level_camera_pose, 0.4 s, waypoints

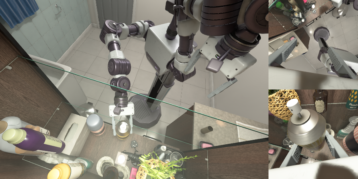R 6 594 116, 10 59 -80, -99 0 -13, 64. L 249 309 231, 0 100 0, -47 0 88, 104. Camera 631, 8 86 51, 100 -10 0
R501649279510559420401500487064 L562577308500600500453500588104

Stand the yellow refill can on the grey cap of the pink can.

R500619279510559420401500487052 L563577308500600500453500588104
